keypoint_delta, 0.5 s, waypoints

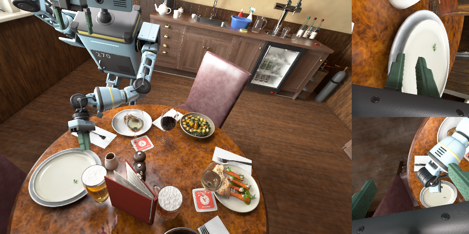R -387 248 774, 0 100 0, 99 0 -13, 110. L -310 647 463, 30 60 -74, -28 -69 -67, 18. Camera 705, 10 66 75, 99 -15 0

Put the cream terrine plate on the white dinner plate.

R500500500 L507424516492478479509522521
